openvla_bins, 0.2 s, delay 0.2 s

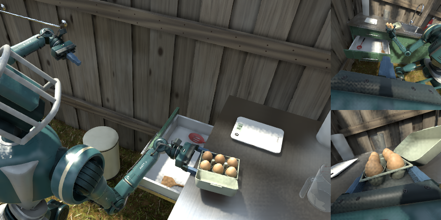R 171 219 1120, 90 31 -30, -43 56 -71, 103. L -417 -227 1323, 75 64 -13, -55 50 -67, 0. Camera 1169, 5 -78 -63

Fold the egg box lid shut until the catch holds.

130 129 127 128 128 128 240 128 128 128 128 128 128 1
